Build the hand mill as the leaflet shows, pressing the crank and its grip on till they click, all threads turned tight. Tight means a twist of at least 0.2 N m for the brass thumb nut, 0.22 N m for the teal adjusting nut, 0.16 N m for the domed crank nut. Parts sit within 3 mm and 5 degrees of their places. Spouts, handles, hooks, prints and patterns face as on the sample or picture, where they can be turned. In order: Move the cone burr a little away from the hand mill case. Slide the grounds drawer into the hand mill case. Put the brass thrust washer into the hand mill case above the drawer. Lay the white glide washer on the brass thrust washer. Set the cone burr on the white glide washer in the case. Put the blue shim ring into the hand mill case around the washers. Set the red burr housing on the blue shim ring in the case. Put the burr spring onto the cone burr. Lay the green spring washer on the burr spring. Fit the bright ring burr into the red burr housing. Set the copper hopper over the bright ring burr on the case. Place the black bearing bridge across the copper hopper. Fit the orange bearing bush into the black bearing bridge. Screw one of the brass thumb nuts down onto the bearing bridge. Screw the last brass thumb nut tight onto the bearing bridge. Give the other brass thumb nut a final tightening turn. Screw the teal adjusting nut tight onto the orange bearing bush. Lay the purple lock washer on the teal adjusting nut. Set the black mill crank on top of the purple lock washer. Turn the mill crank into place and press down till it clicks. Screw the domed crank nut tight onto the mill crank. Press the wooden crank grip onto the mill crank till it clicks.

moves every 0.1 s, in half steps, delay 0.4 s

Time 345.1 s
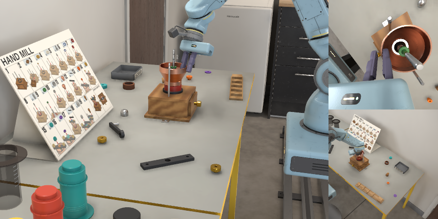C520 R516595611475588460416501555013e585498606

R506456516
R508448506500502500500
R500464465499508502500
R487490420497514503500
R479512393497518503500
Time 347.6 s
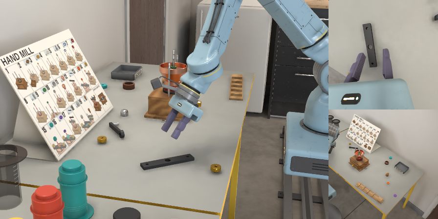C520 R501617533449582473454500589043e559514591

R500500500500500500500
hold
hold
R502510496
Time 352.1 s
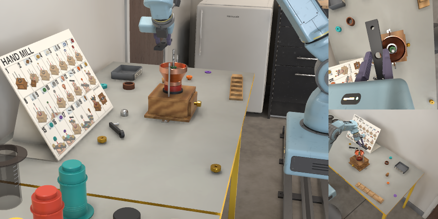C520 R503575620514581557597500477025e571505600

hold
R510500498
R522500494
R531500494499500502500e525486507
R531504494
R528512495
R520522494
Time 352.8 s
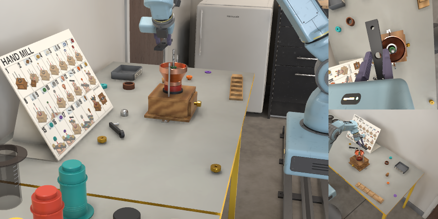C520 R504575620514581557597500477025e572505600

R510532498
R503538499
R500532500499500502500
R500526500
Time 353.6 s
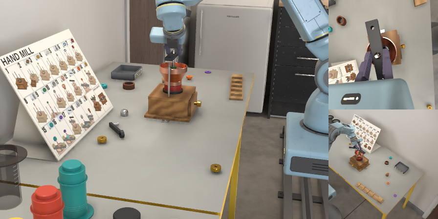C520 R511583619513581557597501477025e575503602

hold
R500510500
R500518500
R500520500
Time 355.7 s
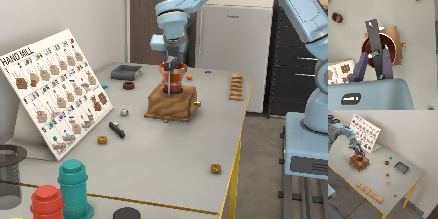C520 R512587617512581557597502477035e573504602

R519486591500508500500
R524518609500508500500
R525536607500506500500e503506547
R523548602501506498500
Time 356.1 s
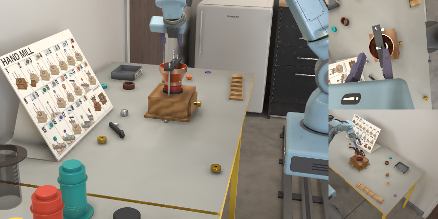C520 R512572616514581556597501474041e578501598

R524552600500506500500
R521554597502508501500
R523556597502508501500
R523558597500506500500
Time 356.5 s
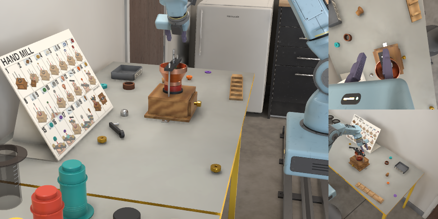C520 R516577639518581555595501469041e581501606

R524558596500506500500
R522560595500506500500
R522560595500506500500e486538562
R522560595500508500500e487542564
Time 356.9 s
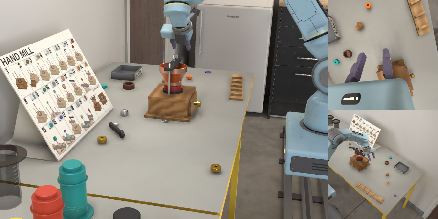C520 R521589660521581555593501463041e578505616

R523560593501508498500e487546560
R521560592503506499500
R520558589502506501500
R519552581500506500500
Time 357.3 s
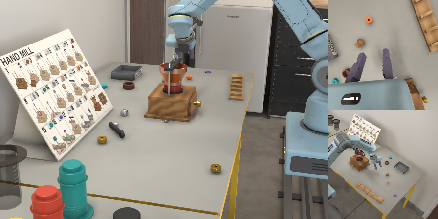C520 R526602681524581553591500459041e575512628

R516544568500504500500
R511530549
R508516532502502501500
R503506514
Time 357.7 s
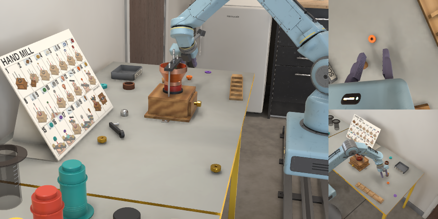C520 R530615701527581552589500454041e572523641

R500504504500500500500
R500500500
hold
hold
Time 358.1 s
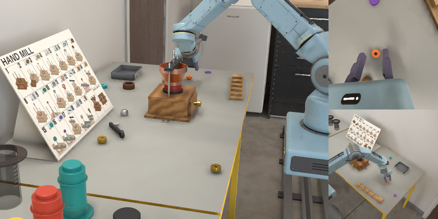C520 R532621711529581552588500452041e571530648

R496508500
R492518503
R489528504
R489530506
R489526504
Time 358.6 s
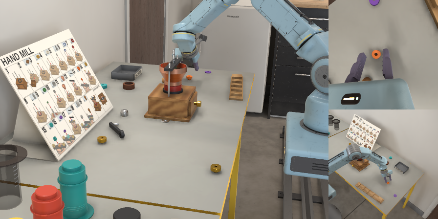C520 R532621711528581552588500452041e571530648

R495518502
R497510501
hold
hold
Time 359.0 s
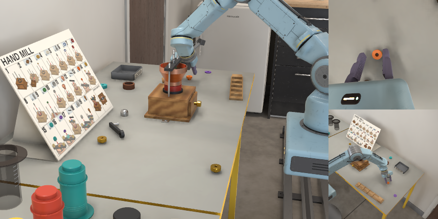C520 R530626712529581552588500452041e569534650

R500498500500500500460
hold
hold
hold
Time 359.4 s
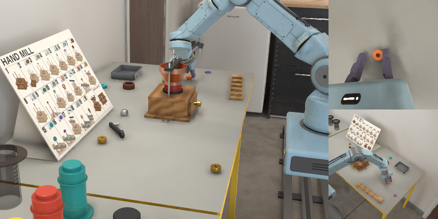C520 R529629712528581552588500452041e567537650

hold
hold
R501498498
R499486497
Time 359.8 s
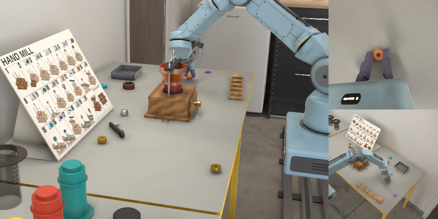C520 R529628712528581552588500452024e567536650

R497474492
R493464471
R490458448e508460471
R484446427500498500500e511450461
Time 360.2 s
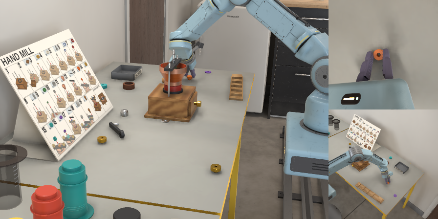C520 R529628712528581552588500452023e567536650

R482440418
R479438412500498500500
R482436411500498500500
R482436411498498499500
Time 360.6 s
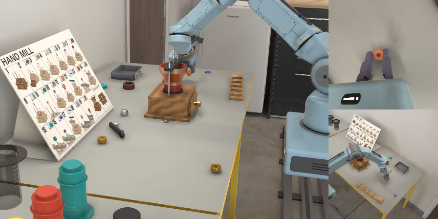C520 R528621706528581552588500452023e569530646

R482436411498498499500
R480438411
R481436409500498500500
R478438410
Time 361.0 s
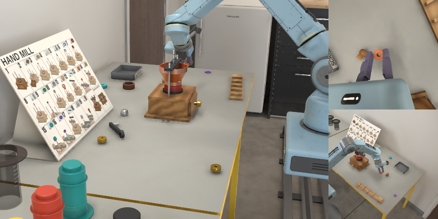C520 R524607687527581553589501454023e571519634

R480440411500498500500
R478442410e512478457
R479444408499496497500
R480446406
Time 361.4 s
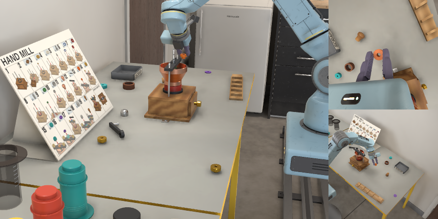C520 R520594668526581553590500456023e574510622

R479450403500498500500
R480456402
R479464403500498500500
R480482411
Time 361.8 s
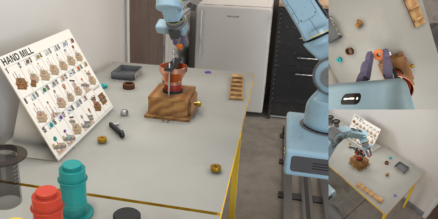C520 R516581648525581553591500457023e576505611

R485498426500498500500
R488510447
R492512468
R497508488
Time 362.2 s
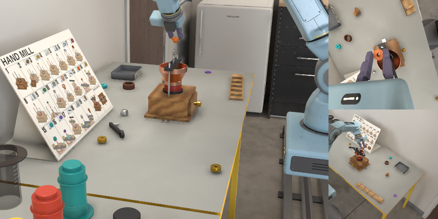C520 R512571626524581554591500459023e576502602

hold
hold
R500500500
hold
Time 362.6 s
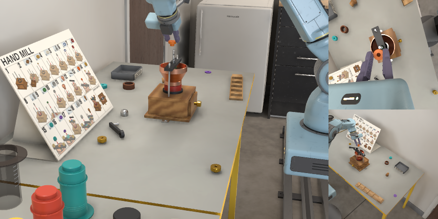C520 R509572614524581554592500460023e573504597

hold
hold
R503502512
R507504523501500498500
R509510524
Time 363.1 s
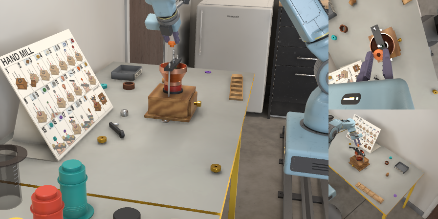C520 R509572614524581554592500460023e573504597

R506516516
R503518508
R501516503
R500510500
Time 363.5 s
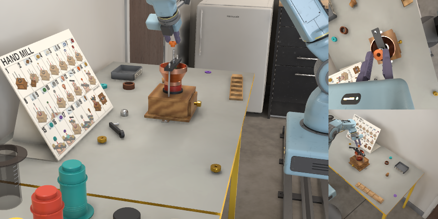C520 R510573617524581554592500460023e574503598

hold
hold
R500500500
R500502500
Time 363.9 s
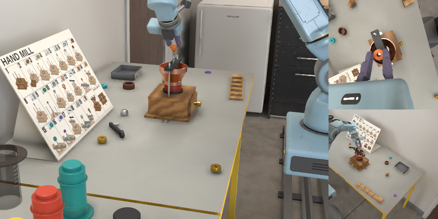C520 R511576618524580554592499460023e573504599

R500514500e496504509
R500526500
R500538500
R500544500
R500540500
R502528501
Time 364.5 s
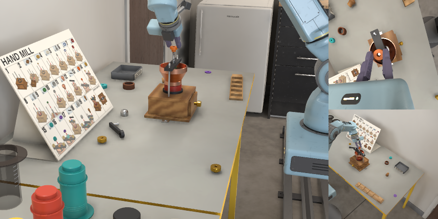C520 R511577618524580554592500460023e573504600

R502522501
R501520503
R501516503
hold
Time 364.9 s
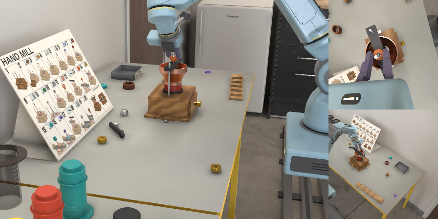C520 R511586618524580554592499460023e569507601

hold
R502506501
R500502500499500497511
R500500500
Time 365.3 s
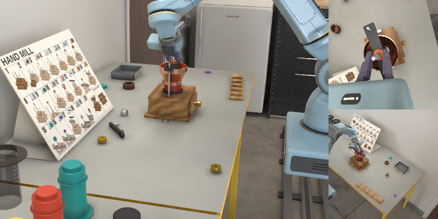C520 R511588618523580555592501460023e568507601

hold
hold
R498498499
R499490493
R498478484500498500510
